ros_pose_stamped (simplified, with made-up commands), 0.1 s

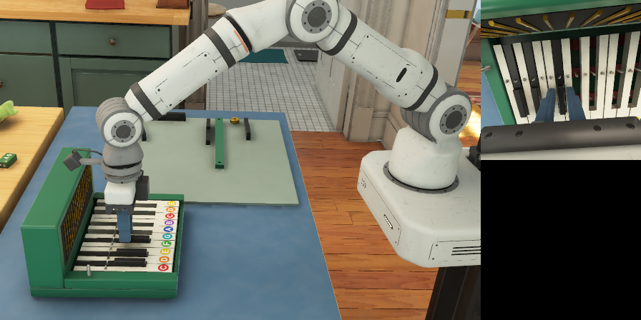R 706 149 942, 0 0 -100, -10 -99 0, 18. Camera 647 1046 1571, -15 -87 -47, -99 14 5
pose: {position: {x: 0.7059, y: 0.1494, z: 0.9421}, orientation: {x: 0.999, y: -0.051, z: -0.002, w: 0.000}}
gripper: {position: 0.0177}

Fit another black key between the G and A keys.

pose: {position: {x: 0.7057, y: 0.1364, z: 0.9668}, orientation: {x: 0.998, y: -0.060, z: -0.003, w: 0.000}}
